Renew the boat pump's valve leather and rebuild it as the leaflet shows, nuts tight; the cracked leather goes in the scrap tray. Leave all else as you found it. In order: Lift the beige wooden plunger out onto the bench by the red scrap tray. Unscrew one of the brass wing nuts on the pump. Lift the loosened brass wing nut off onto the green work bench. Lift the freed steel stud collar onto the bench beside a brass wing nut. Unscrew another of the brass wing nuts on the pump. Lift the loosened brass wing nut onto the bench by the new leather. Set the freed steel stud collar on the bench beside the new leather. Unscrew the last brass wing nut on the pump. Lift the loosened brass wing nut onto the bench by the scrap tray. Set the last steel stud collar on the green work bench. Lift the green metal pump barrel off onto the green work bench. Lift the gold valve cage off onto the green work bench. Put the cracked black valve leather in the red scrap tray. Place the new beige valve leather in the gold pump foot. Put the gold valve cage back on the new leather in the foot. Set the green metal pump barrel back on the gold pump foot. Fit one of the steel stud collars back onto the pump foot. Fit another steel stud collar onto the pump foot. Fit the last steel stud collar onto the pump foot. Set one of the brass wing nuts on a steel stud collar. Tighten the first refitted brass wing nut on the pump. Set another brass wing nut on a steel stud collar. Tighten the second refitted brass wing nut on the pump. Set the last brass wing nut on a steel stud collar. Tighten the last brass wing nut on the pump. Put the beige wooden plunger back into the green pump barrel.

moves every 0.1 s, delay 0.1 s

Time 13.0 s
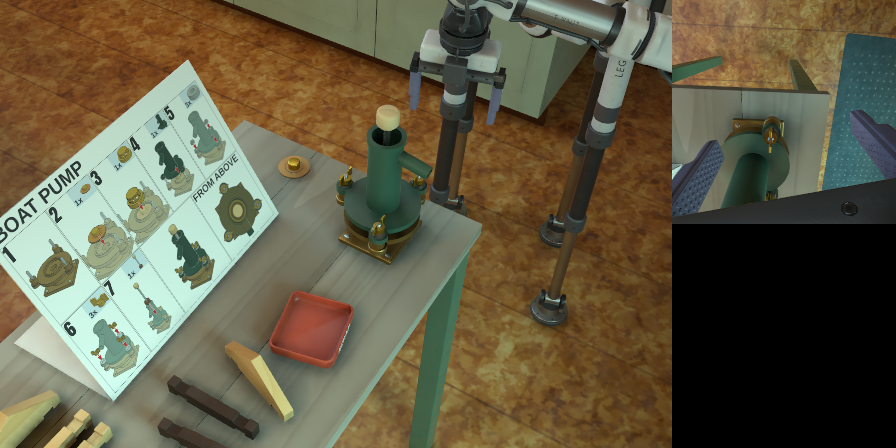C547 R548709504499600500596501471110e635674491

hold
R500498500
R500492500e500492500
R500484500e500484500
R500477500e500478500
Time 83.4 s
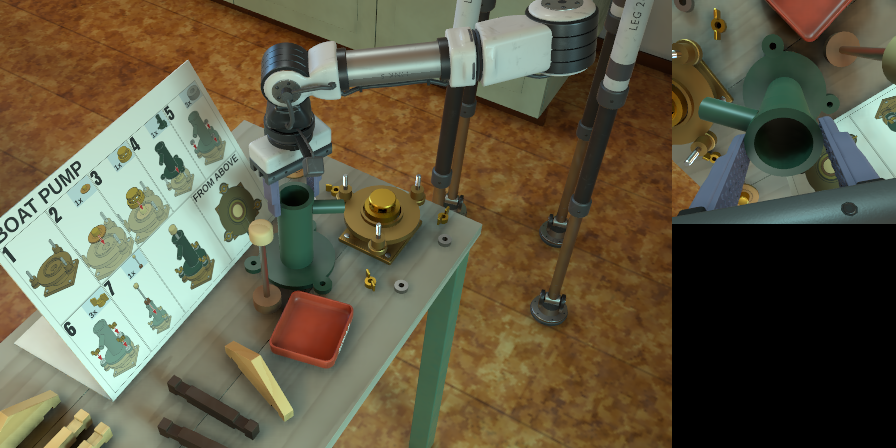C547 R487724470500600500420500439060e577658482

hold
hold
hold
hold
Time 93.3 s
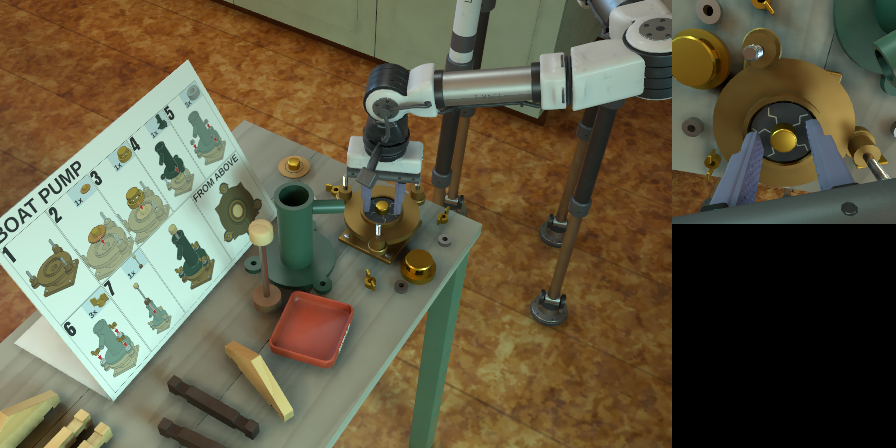C547 R521742484500600500401500513038e610665479

hold
hold
hold
hold
hold
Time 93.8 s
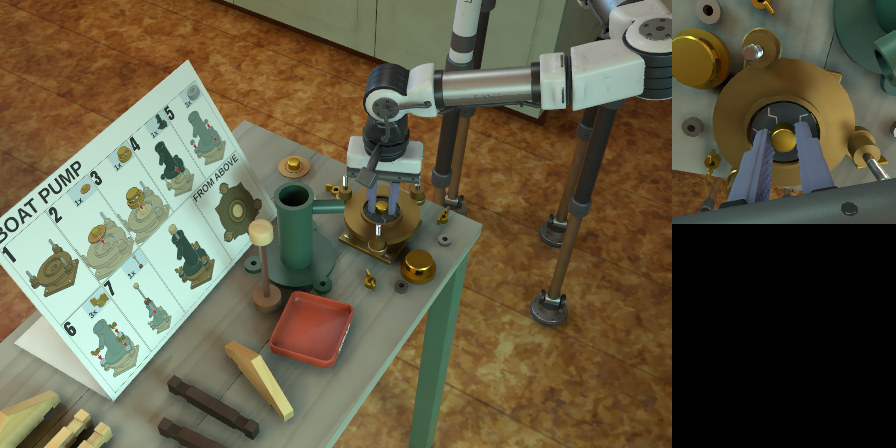C547 R521742484500600500401500513020e610665479

hold
R500490499
R500477498
R500463494
R499459488
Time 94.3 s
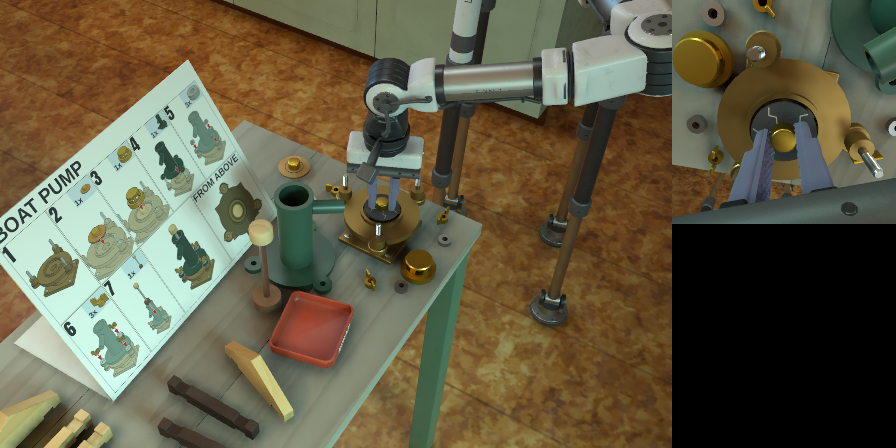C547 R521738484500600500401500513020e611663480

R497471473
R494488459e494501499
R488501447e483511496
R482505440
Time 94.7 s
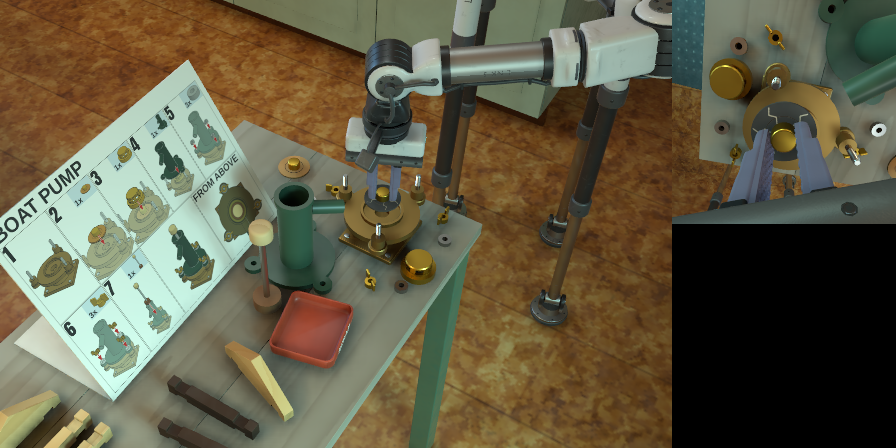C547 R520726474500600500401500514020e611658480

R474507439
R467507442
R460507449
R458508456
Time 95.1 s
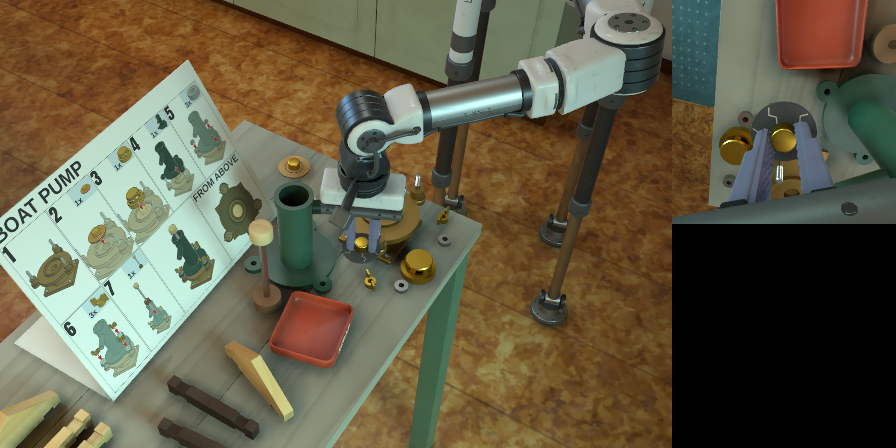C547 R510729449500600501401500513020e596664478

R464518467
R473529478
R485535488
R493532495
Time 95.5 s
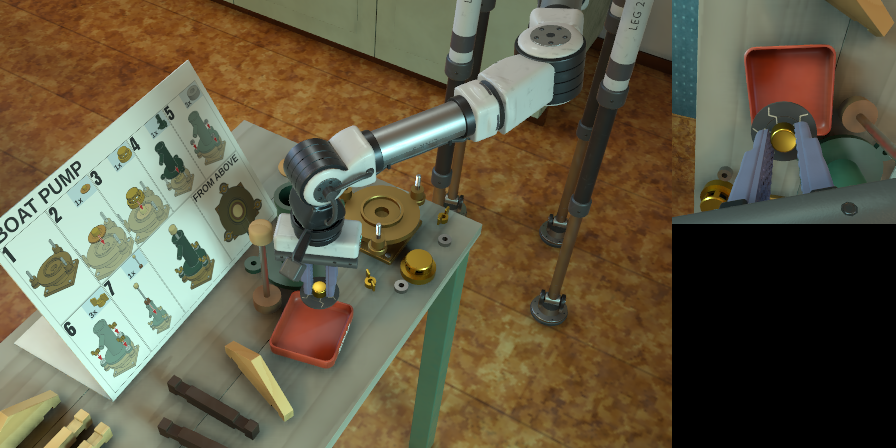C547 R495736435500600501401500513020e573671481

R498520499
hold
hold
hold
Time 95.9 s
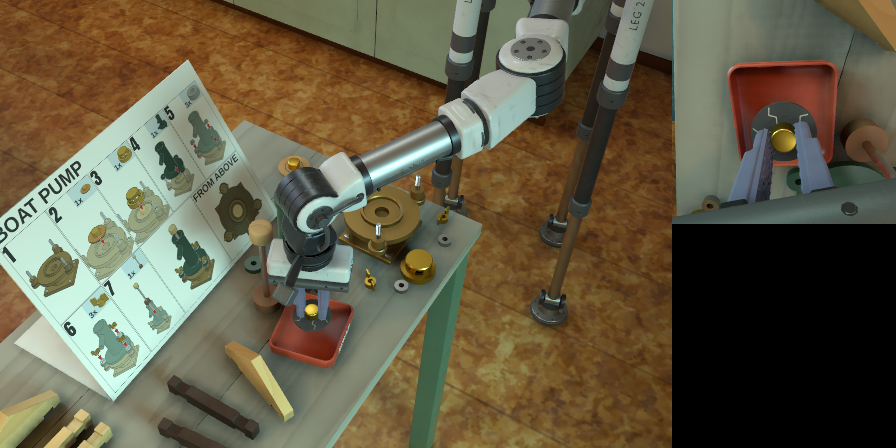C547 R494745434500600500401500513020e570675482

R500503498
R499508497
R499517498
R499523499
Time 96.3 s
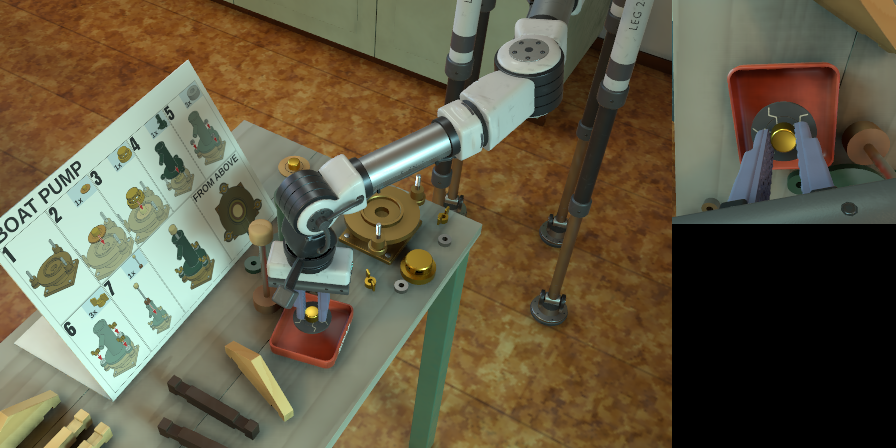C547 R494746433500600500401500513020e569676482

R500520500
R500513500
R500505500
hold
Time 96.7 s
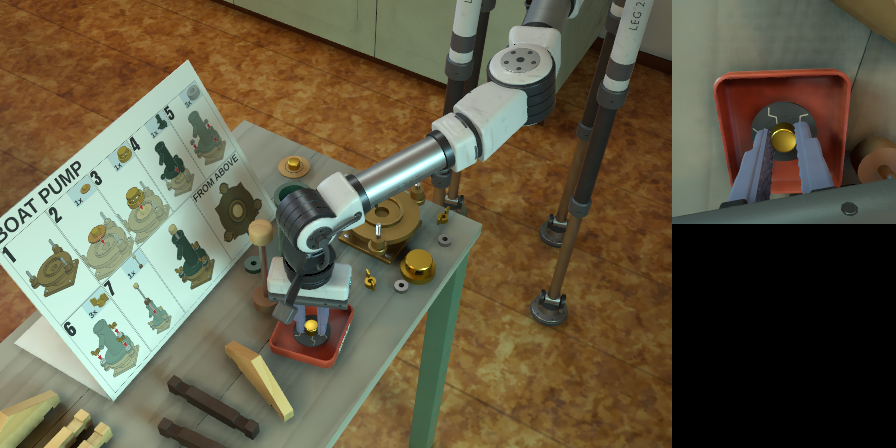C547 R493754433500600500401500513020e568680483

hold
R500500500
hold
R500503500
R500505500
R500500500
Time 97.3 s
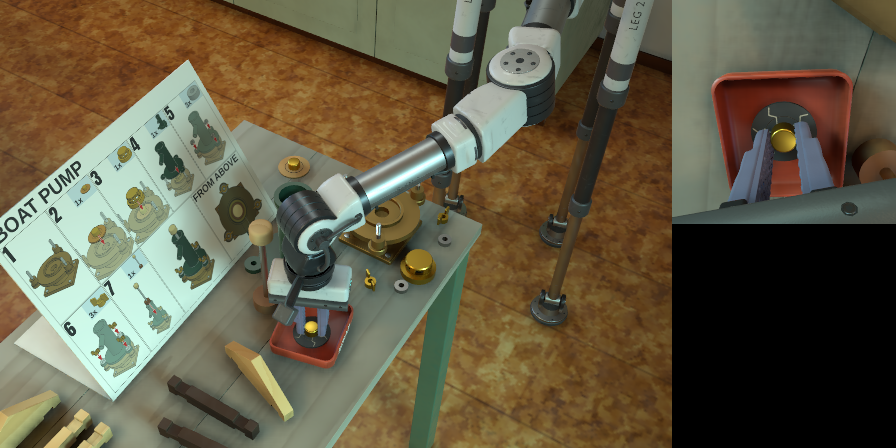C547 R493754433499600500401499513020e568681483

hold
hold
hold
hold
hold
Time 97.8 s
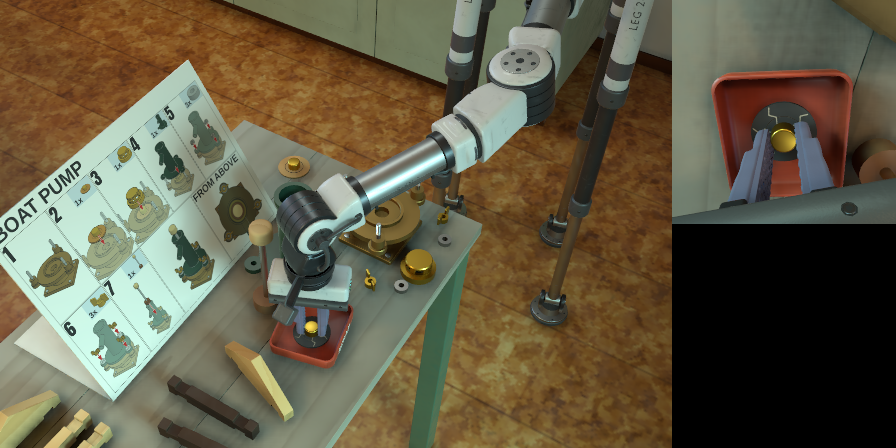C547 R493754433500600500401500513020e568680483

R500500500500500500518
hold
hold
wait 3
R500498500
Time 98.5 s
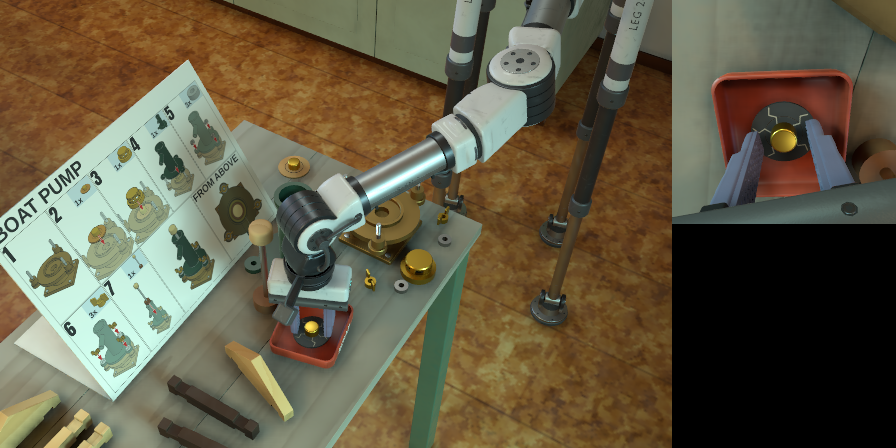C547 R493754433500600500401500513038e568680483

R500489500
R500477500
R500462501
R500449503
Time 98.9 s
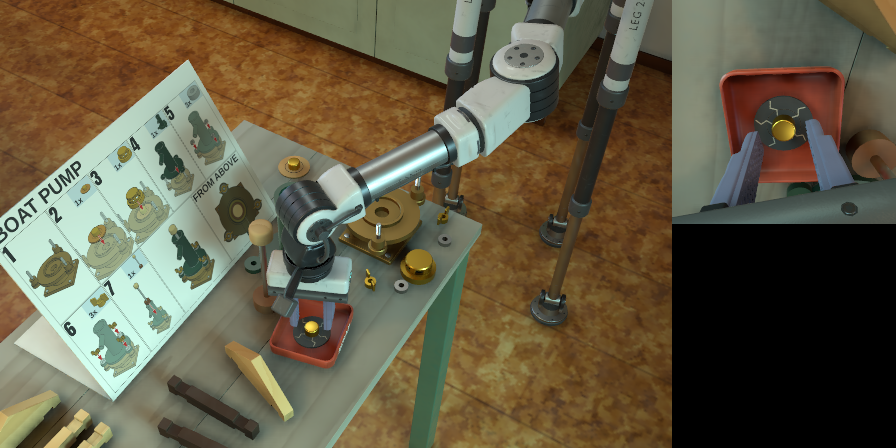C547 R493748433500600500401500513038e569678483

R501440506500500499500
R501436512
R503441523
R505452536
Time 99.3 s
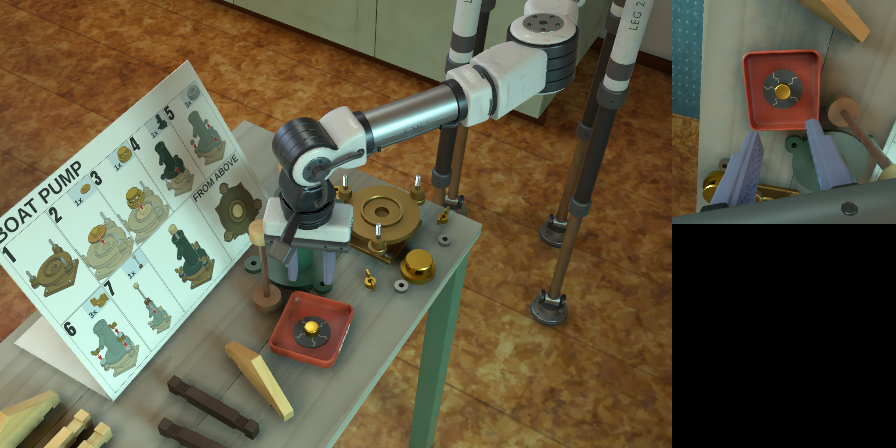C547 R494723437500600500401500513038e572666482

R507473550
R507492560
R505503566
R501506568
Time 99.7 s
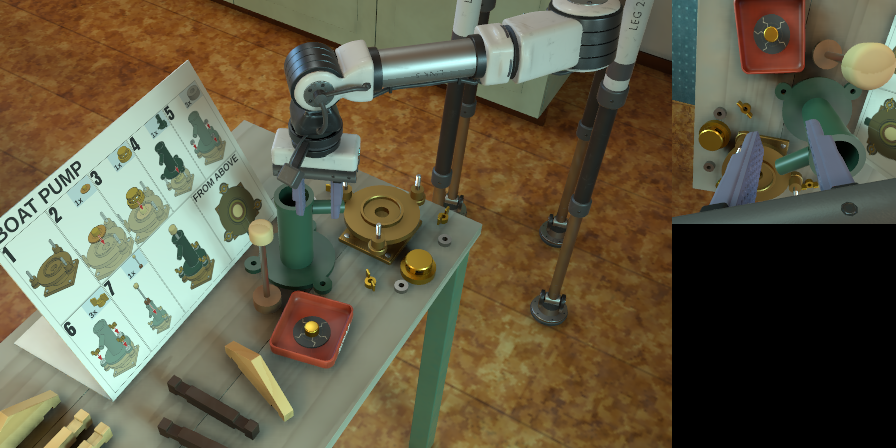C547 R496713458500600499401500513038e583656481

R497506569
R493506569
R488506569
R484506567
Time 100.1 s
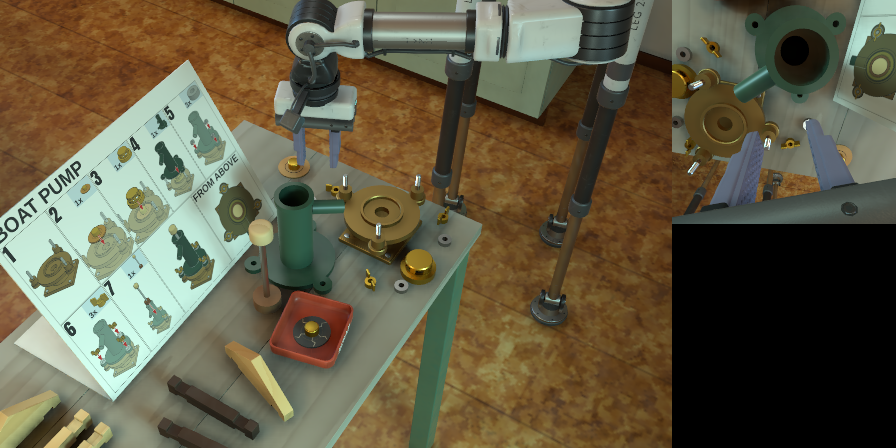C547 R495715486501600499401501513038e586653481

R483506560
R484505551
R487504536
R490505525
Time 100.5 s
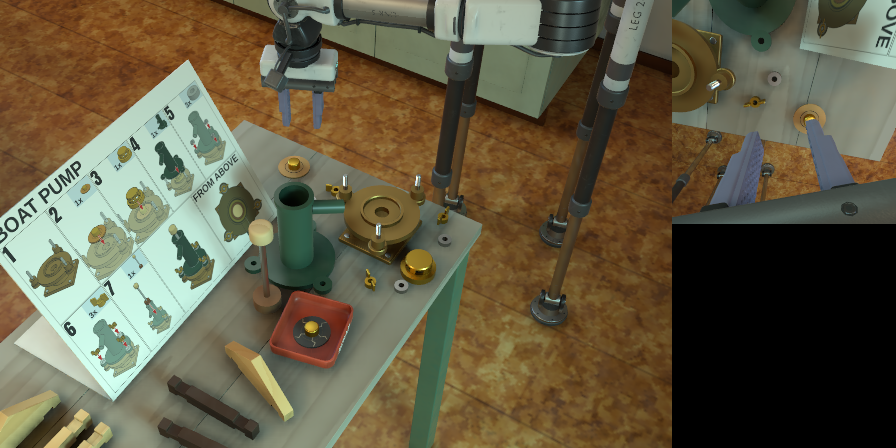C547 R489717510501600500401501514038e576652483

R490516525
R489531530e478518503
R490548526
R493557517
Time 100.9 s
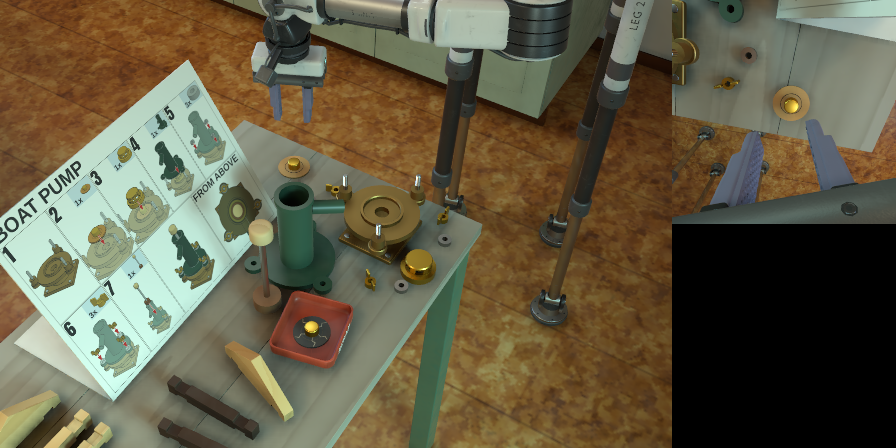C547 R484726521501600500401501513038e568655485

R497551508
R499538504500500501500
R500520501
hold
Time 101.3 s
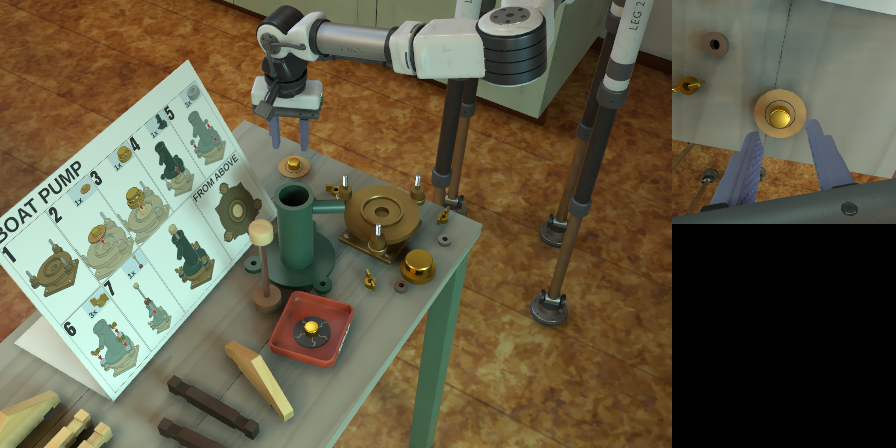C547 R483746524501600500401501513038e563665485

hold
hold
R502510499
R504520498
R504523498
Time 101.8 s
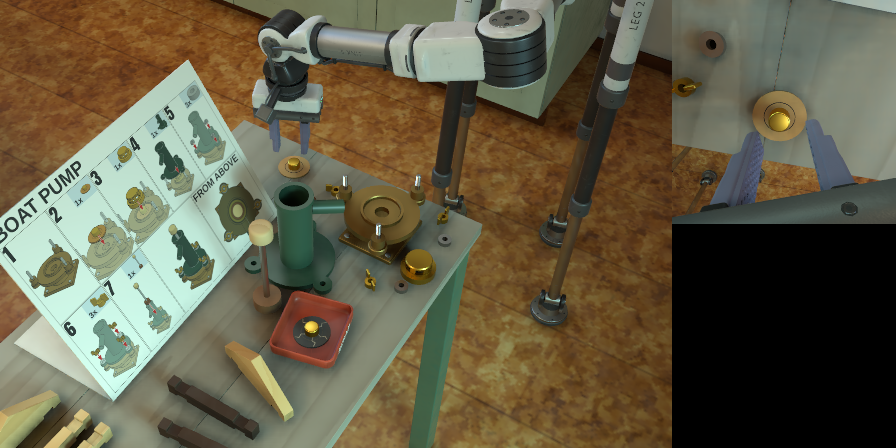C547 R483747524500600500401500513038e563667485

R502518499
R500510500
hold
R500500500
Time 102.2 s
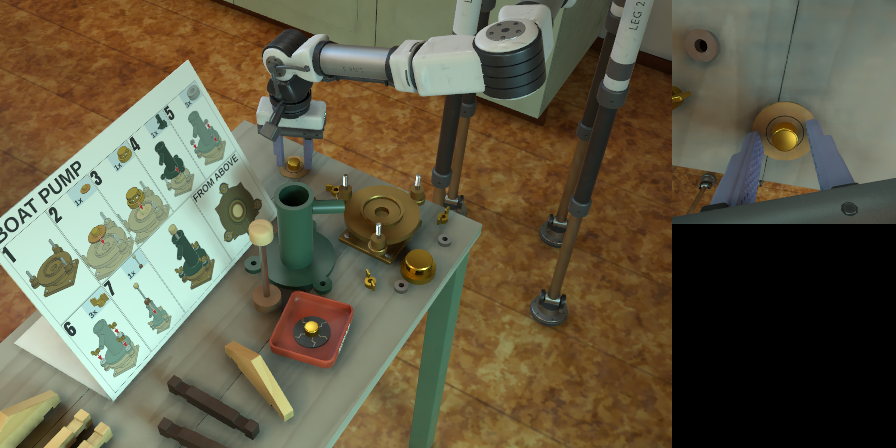C547 R484755523501600500401501513038e563671485

R500500500500500500462
hold
hold
hold
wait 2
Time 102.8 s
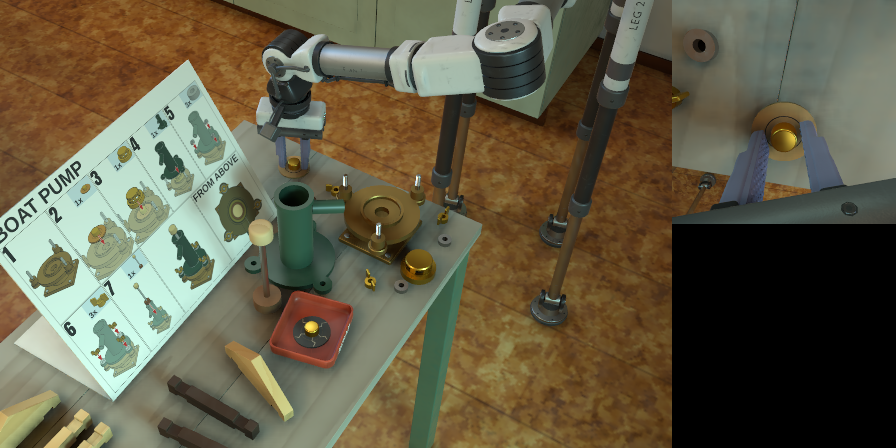C547 R484755523500600500401500513021e563671485

hold
hold
R500487500
R501473499
R505456497
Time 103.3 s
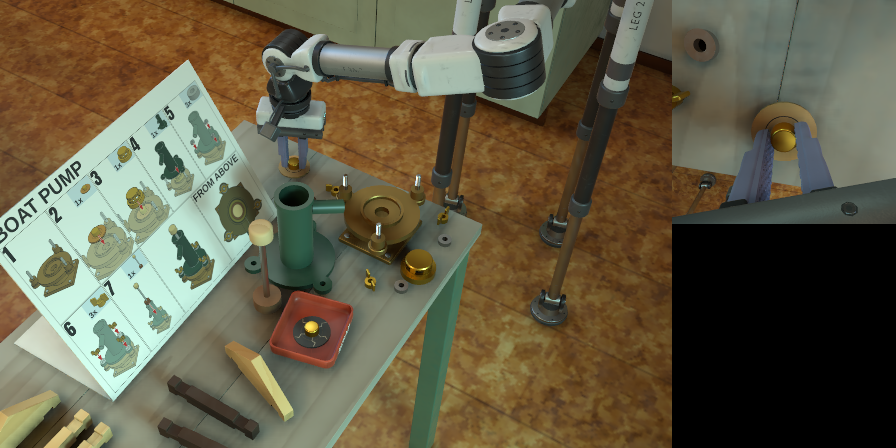C547 R484753523501600500401501513020e563670485

R512448495
R523456491
R534472485
R544484475
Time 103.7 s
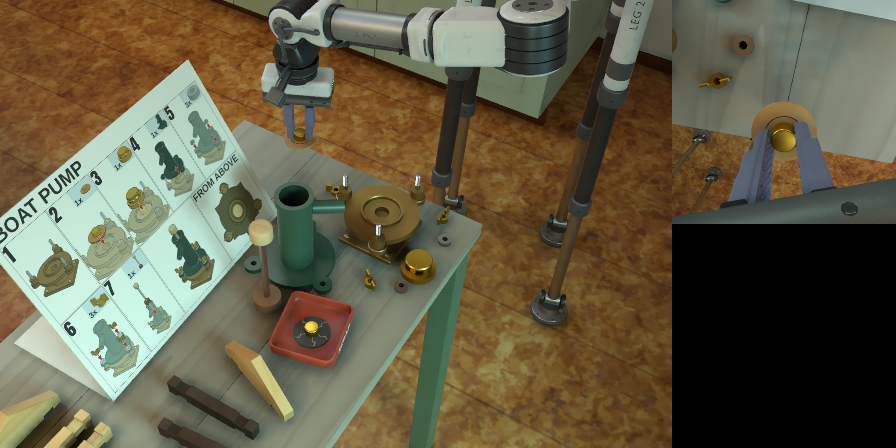C547 R489735521500600500401500513020e570659483

R550488466
R549489458e563496494
R543489452
R535491449
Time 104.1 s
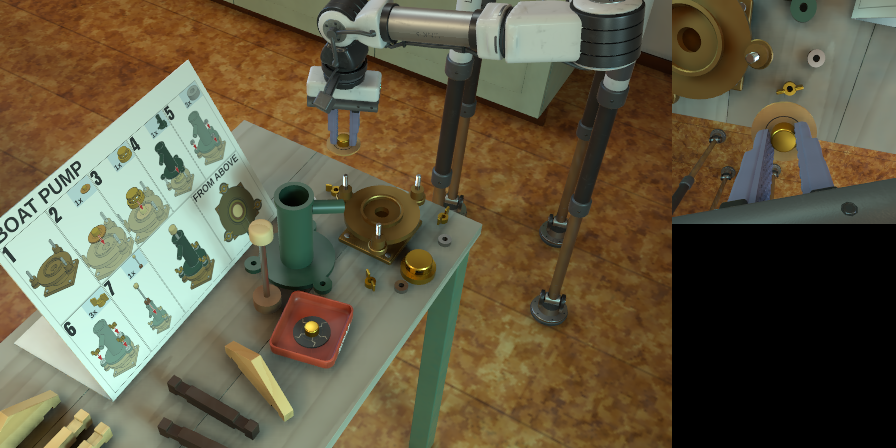C547 R508729508500600500401500513020e594655480

R527493449
R518507459
R511522471
R505531485
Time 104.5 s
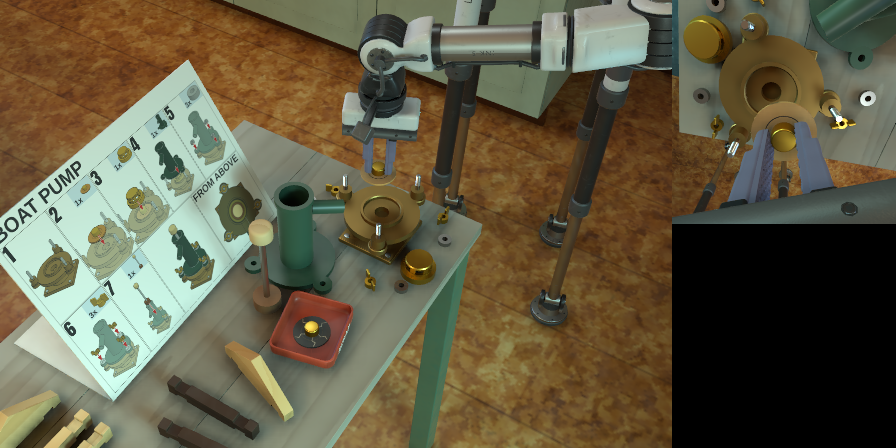C547 R520727488500600500401500513020e610655481

R502529494
R500518499
R500507500
R500501500
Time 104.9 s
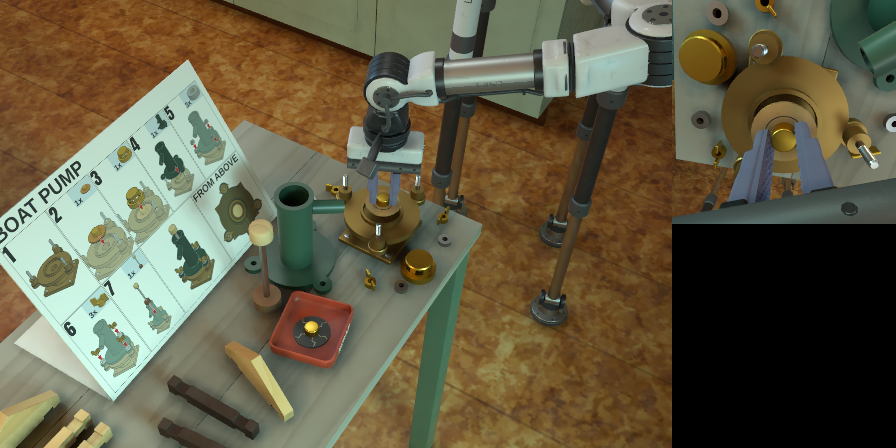C547 R521738484500600500401500513020e610661480

hold
hold
R500500501
R500502501
R500504501
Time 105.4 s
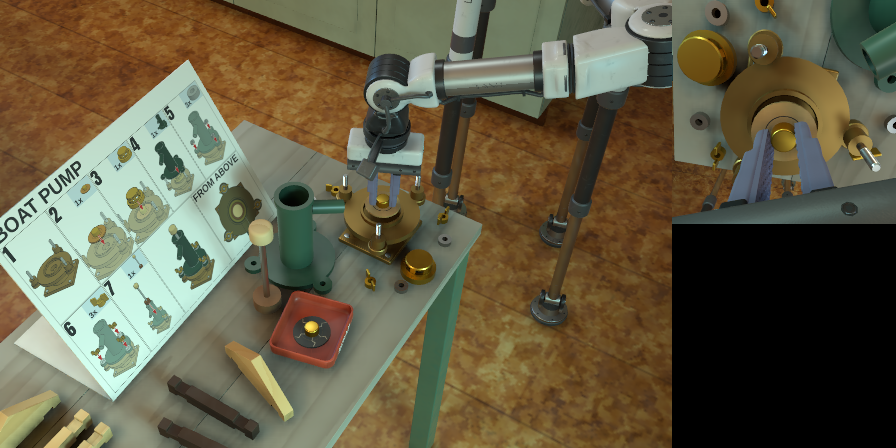C547 R521738484500600500401500513020e610661480

R500505500
R500505500
R500506500
R500506500
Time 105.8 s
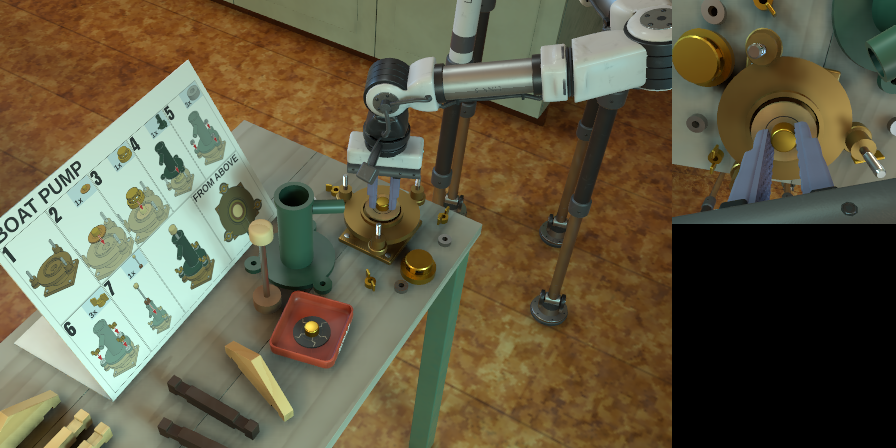C547 R521741484500600500401500513020e610662480

R500506500
hold
hold
R500501500500500500518
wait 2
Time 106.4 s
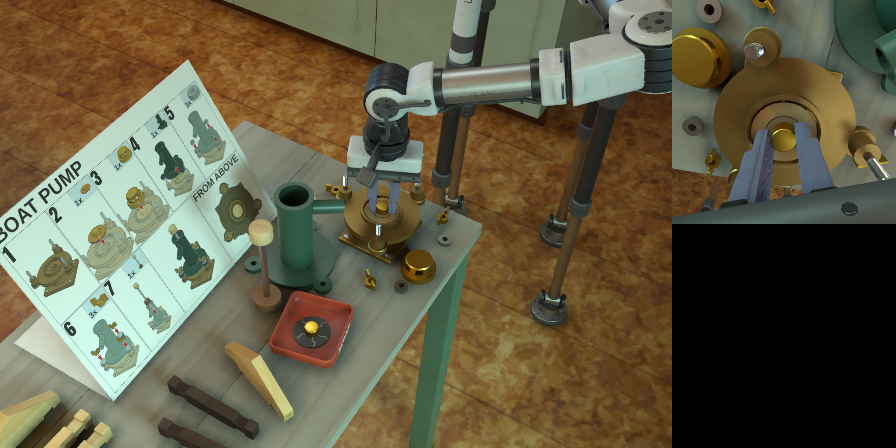C547 R521742484500600500401500513020e610663479

hold
hold
hold
hold
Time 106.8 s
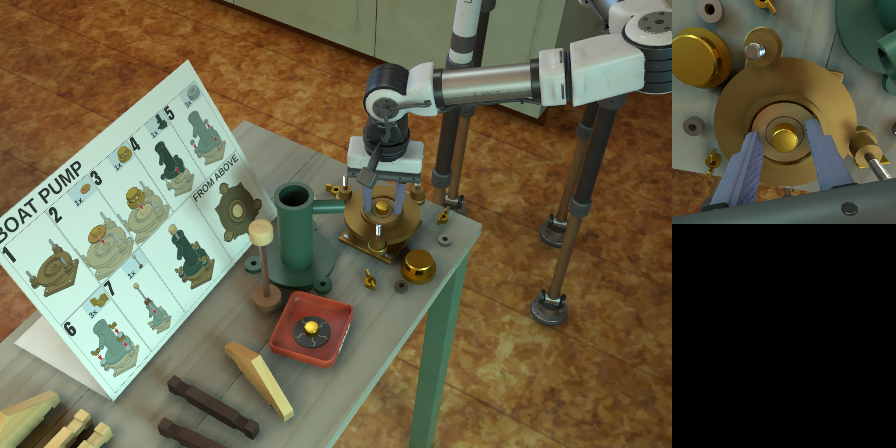C547 R521743484500600500401500513038e610663479

R500491500
R500481500500500500522
R508477498
R517482496
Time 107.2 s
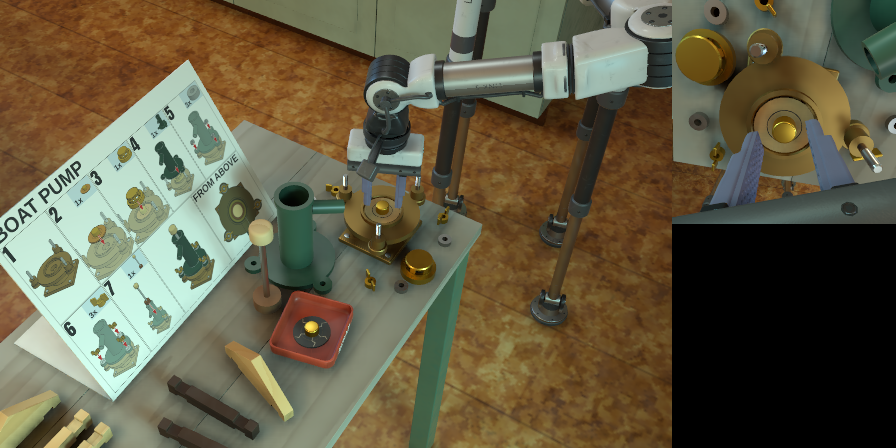C547 R521738484500600500401500513038e610661480

R529491485
R537498473
R530502464
R515502461
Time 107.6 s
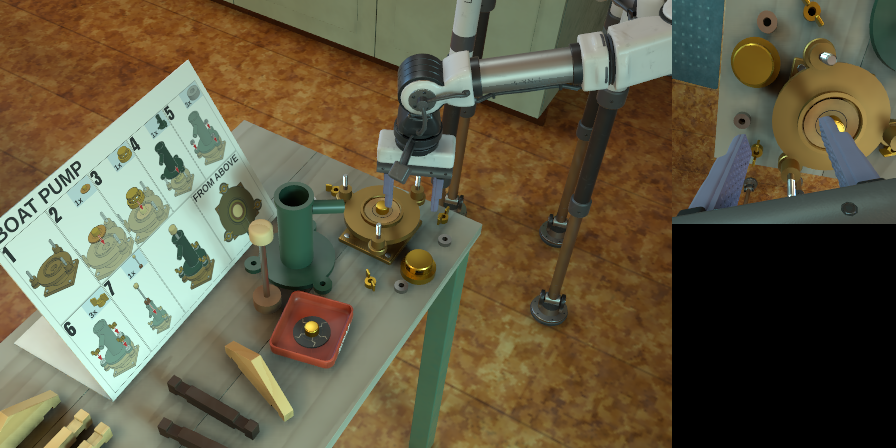C547 R534734476500600500401500513060e621658483

R503505467
R499510478
R498518488500500500500
R499525494
